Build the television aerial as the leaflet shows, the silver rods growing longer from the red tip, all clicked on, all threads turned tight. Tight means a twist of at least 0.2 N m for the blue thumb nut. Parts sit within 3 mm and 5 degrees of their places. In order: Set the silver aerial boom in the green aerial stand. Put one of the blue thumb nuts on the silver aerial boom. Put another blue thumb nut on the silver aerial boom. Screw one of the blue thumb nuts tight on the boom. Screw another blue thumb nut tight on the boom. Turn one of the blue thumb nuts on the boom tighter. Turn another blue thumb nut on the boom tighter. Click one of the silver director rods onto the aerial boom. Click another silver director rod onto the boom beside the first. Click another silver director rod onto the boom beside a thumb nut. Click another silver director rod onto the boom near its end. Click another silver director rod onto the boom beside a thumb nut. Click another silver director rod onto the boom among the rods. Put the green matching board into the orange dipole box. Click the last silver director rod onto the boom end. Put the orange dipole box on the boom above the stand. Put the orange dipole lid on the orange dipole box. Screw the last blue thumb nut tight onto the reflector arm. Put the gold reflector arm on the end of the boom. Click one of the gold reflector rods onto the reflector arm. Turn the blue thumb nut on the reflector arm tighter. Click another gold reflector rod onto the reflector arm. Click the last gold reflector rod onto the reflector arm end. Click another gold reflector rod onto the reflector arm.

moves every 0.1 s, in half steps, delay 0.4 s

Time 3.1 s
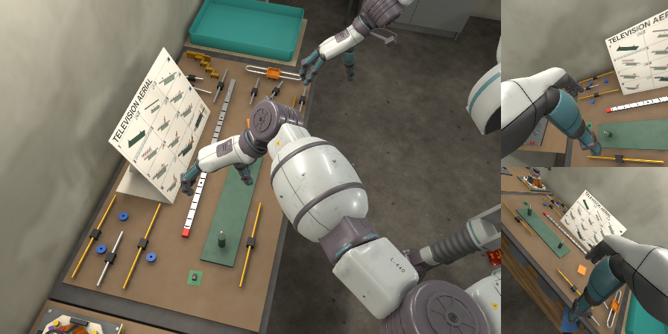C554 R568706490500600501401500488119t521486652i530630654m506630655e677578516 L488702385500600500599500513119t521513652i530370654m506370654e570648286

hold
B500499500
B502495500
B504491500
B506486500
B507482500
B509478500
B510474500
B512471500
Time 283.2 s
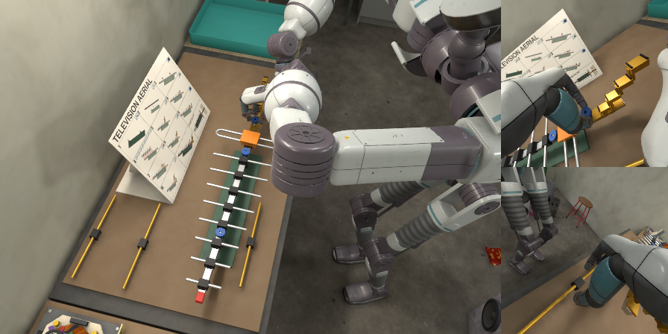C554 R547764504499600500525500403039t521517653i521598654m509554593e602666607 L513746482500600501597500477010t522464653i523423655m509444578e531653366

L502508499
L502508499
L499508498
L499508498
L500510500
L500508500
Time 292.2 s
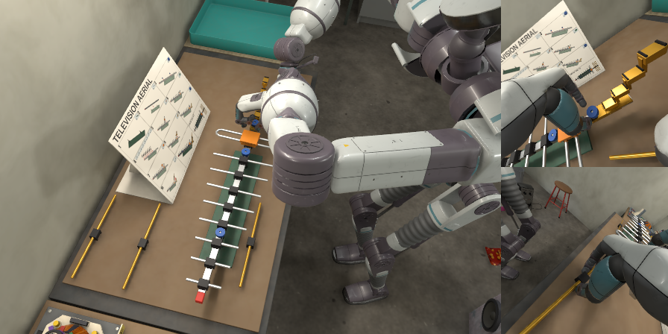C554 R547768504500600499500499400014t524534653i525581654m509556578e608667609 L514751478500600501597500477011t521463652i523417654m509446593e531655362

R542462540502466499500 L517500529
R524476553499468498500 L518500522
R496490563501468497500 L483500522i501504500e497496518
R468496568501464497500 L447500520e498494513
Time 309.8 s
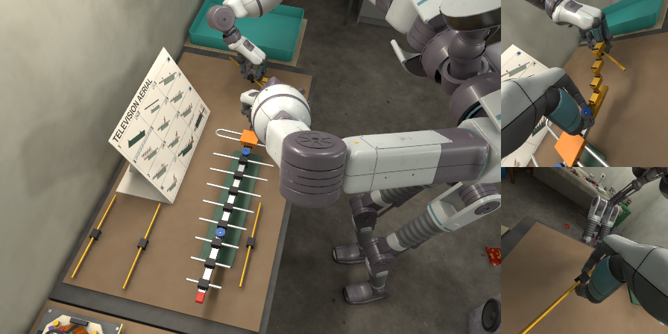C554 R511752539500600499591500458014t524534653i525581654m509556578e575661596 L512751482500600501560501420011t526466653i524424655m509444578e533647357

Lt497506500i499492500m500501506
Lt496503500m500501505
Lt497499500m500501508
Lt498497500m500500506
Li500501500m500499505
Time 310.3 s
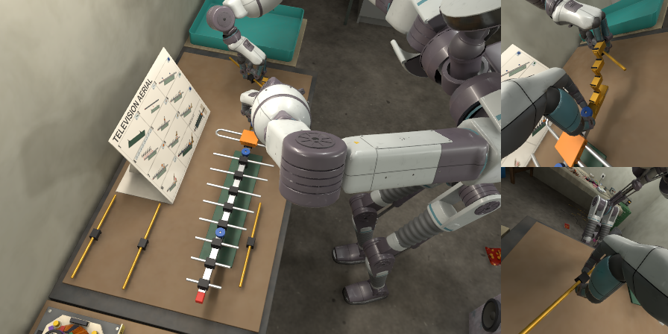C554 R511752539500600499591500458014t524534653i525581654m509556578e575661596 L512751482500600501560501420017t526469653i523420654m509444579e533646357

L502500499500492500500i500501500m500500503
L503500501500476500500t499499500m500500503
L503500501500466500500
L501500502500464500500m500500502
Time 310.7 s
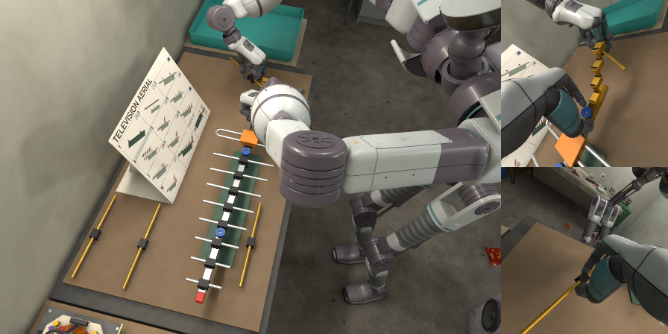C554 R511752539500600499591500458014t524534653i525581654m509556578e575661596 L512751482500600501560501420019t522470653i523415655m509446588e533646357

L500500500498466501500m500500502e495518515
Rt504539485 L500500500498466501500
L500500500500464500500e494512522
L502500499500464500500
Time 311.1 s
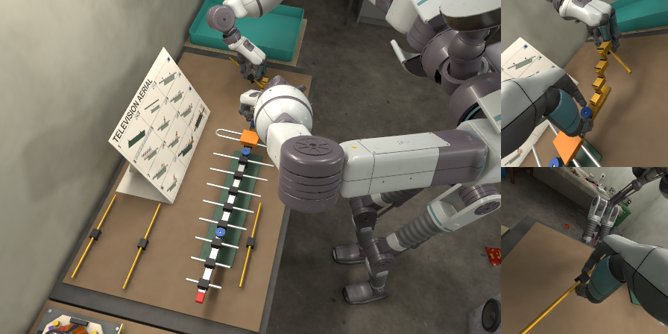C554 R511752539500600499591500458014t524534653i525581654m509556578e575661596 L513751482501600501573500432018t522468653i523416655m509446591e533653357

L500500500498466501500
L501502502498466501500
L501500502498464501500e493510535
L500500500498464501500
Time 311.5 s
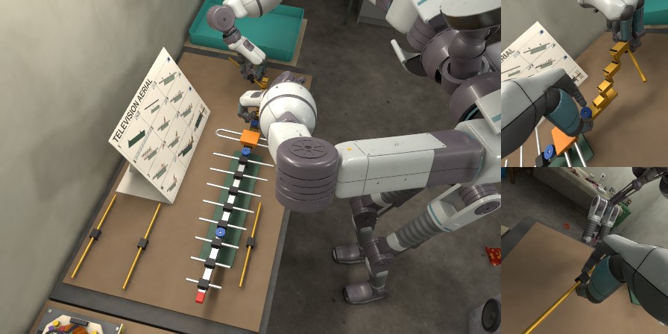C554 R511752539500600499591500458014t523534653i525581654m509556578e575661596 L512751482501600501589500454017t521469653i523416655m509446593e532656361

L500500500498466501500
L500500500498466501500e494510534
L502500499498464501500
L500500500500464500500
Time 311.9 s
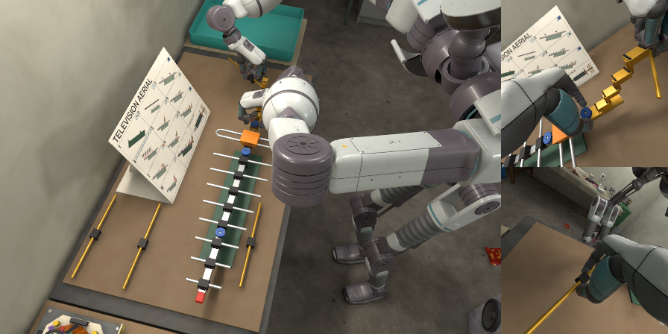C554 R511752539500600499591500458014t522534653i525581654m509556578e574661596 L512751482500600501598500479018t521469653i523416655m509446593e530659367

L501500502499466498500e496510537
L501502502497466499500
L500500500498464501500
L500500500498464501500
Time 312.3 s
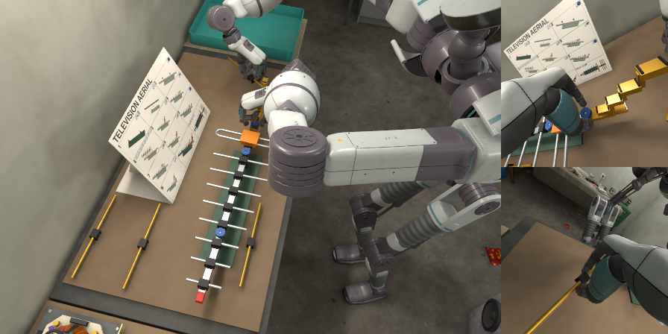C554 R511752539500600499591500458014t522534653i525581654m509556578e575661596 L513751482500600501600500506017t521469653i523416655m509446593e529662373

L500500500498474501500
hold
hold
hold
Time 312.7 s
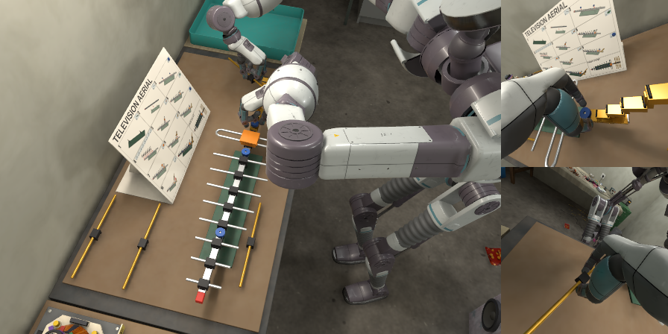C554 R511752539500600499591500458014t522534653i525581654m509556578e575661596 L513751482500600501595500532017t521469653i523416655m509446593e529666381

hold
Lt500501500i500501500
Rt506539485 L498500501t500497500i500504500
Lt500496500i500506500
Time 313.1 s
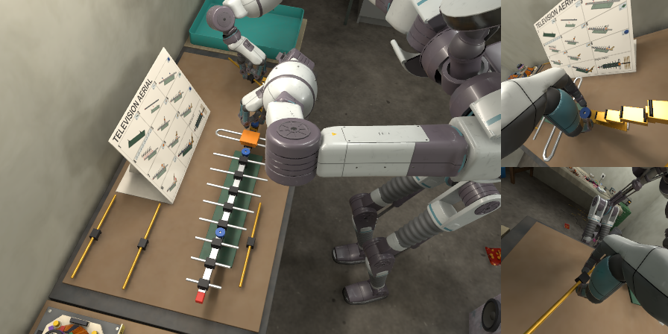C554 R511752539500600499591500458014t522534653i525581654m509556578e575661596 L513751482500600500592500540018t521469653i523416655m509446593e529667382

Li501506500
L499500498t500501500i501506500
Li501506500
Li500506500
Lt501489498i501509497m500500499
Lt502474493i503521491m500500496
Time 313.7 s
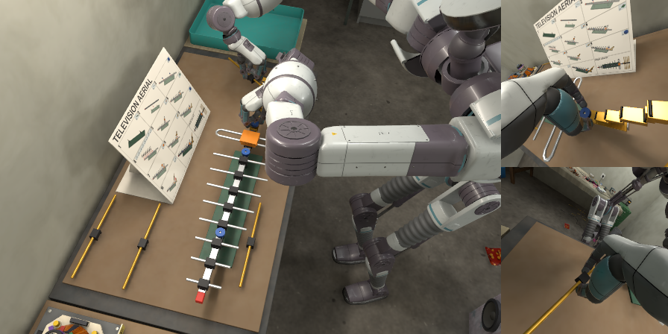C554 R511752539500600499591500458014t523534653i525581654m509556578e575661596 L513751482500600500592500539013t521467653i523422655m509446593e529667382

Lt504462487i506532485
Lt505461486i507534484m500500496
Lt506459483i508537481m500500496
Lt506459483m500500496
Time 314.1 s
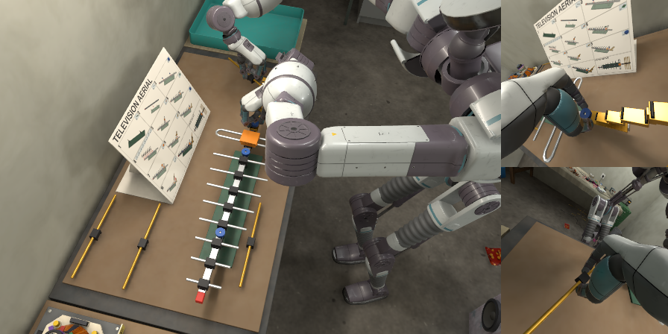C554 R511752539500600499591500458014t523534653i525581654m509556578e575661596 L512751482500600500592500539011t521468653i524426655m509446592e529667382

Lm500500496
Lm500500496
hold
Rt507539485 Lm500500496
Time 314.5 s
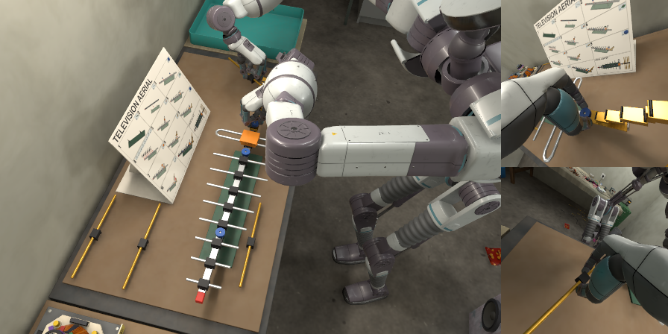C554 R511752539500600499591500458014t523534653i525581654m509556578e575661596 L513751482499600500592500539009t520465653i524426654m509445587e529667382

hold
hold
L499500498502508499500t507460483m500499498e500490493
L499500498502522499500e500482481
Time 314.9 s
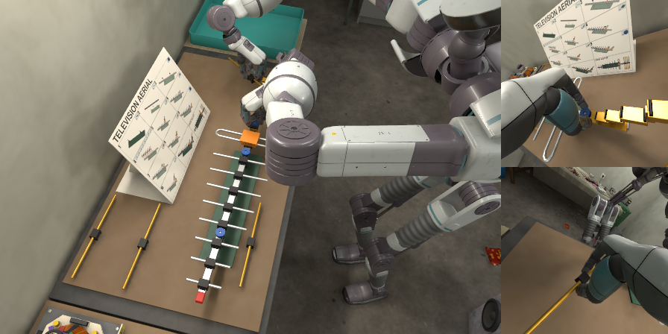C554 R511752539500600499591500458014t523534653i525581654m509556578e575661596 L513751482499600500592501539009t520465653i524426654m509445582e529667382

L499500498500532500500
L497500499500534500500
L498500501500534500500
L498500501502536499500e504484467
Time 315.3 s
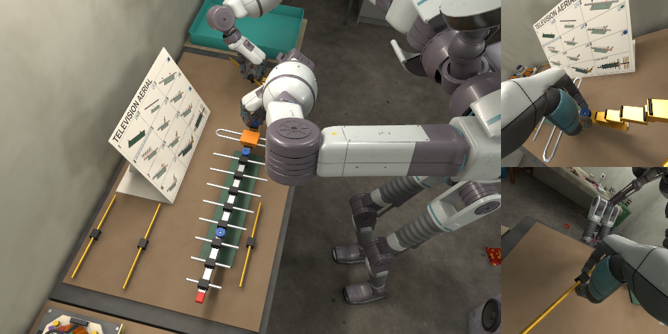C554 R511752539500600499591500458014t524534653i525581654m509556578e575661596 L513751482500600501594500535009t521465653i524426654m509445579e529664380

L498500501502536499500
L498500501502536499500
L498500501502536499500t499461484
L498500501500536500500e506484466
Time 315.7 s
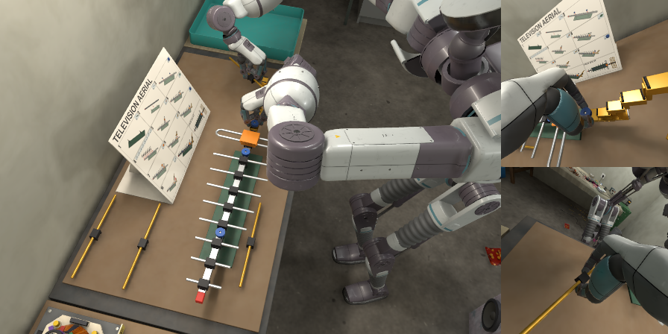C554 R511751539500600499591500458014t524534653i525581654m509556578e575661596 L513751482499600500599501511009t525464653i524426655m509444579e529661374

L498500501500536500500
L498500501502534499500
L498500501502528499500e505490469
L500500500502522499500t497461483i508538480
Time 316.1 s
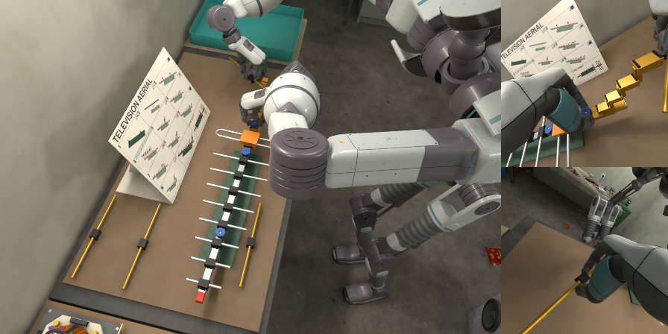C554 R511752539500600499591500458014t524534653i525581654m509556578e575661596 L512751482500600500599500484009t527464653i524426654m509444578e530659367

L500500500502516499500
L500500500502512499500
L500500500500512500500t496461484
L498500501500512500500
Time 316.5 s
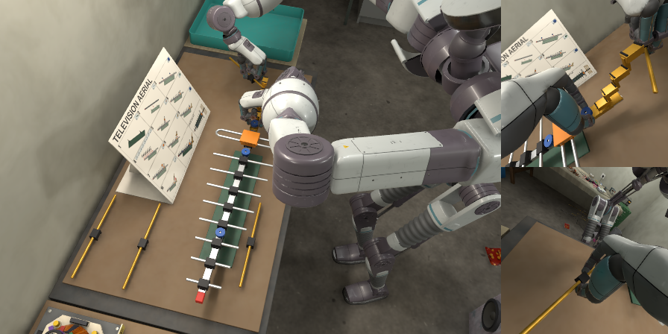C554 R511752539500600499591500458014t524534653i525581654m509556578e575661596 L512751482500600500593500463009t528464653i524426654m509444578e531656362

L498500501500514500500t495461484
L500500500502514499500e503490489
L500500500502512499500
L500500500500512500500t494461484i508539480
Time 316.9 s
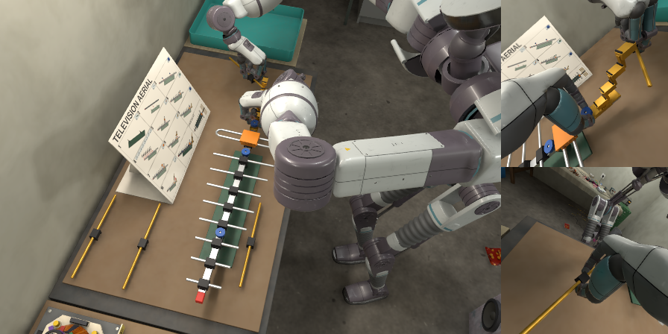C554 R511752539500600499591500458014t524534653i525581654m509556578e575661596 L512751482500600500589500454008t528464653i524426654m509444578e532656360

L500500500500514500500
L499500498500514500500
L499500498500512500500
L498500501500512500500t493461483i508539479
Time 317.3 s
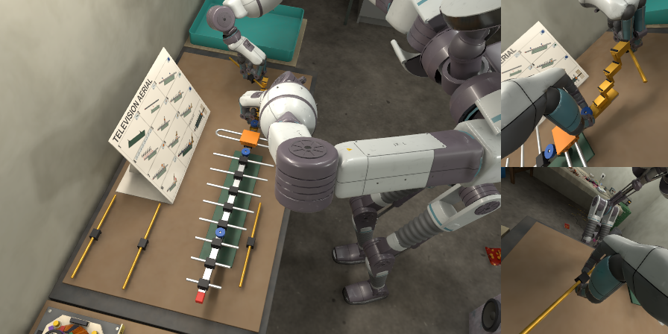C554 R511752539500600499591500458014t524534653i525581654m509556578e575661596 L512751482500600501585501447008t527464653i524426654m509444578e532655359

L498500501500514500500
L499500498502514499500
L499500498502514499500t492461483
L499500498500514500500
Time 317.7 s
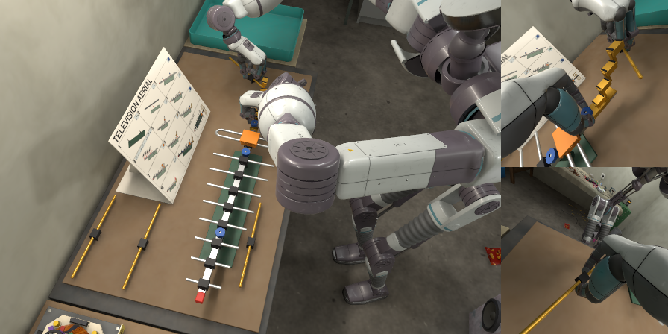C554 R511752539500600499591500458014t524534653i525581654m509556578e575661596 L512751482499600500580501440008t527464653i524426654m509444578e532654358

L499500498500514500500
L497500499499512498500t491462484i508540479e501482502
L497500499499512498500
L499500498500514500500
